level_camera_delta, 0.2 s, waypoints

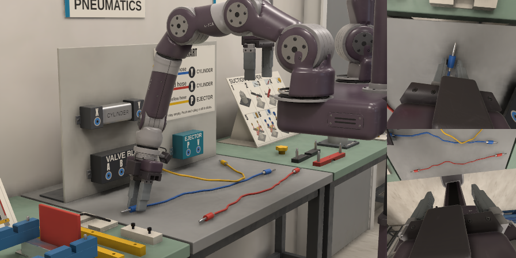R 177 142 1594, 0 100 0, 54 0 84, 94. L -148 473 1471, -18 97 -18, -71 0 70, 25. Base. Camera 488, 0 18 98, 100 0 0

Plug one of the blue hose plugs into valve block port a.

R500500500 L499500499500500500476 B500500500
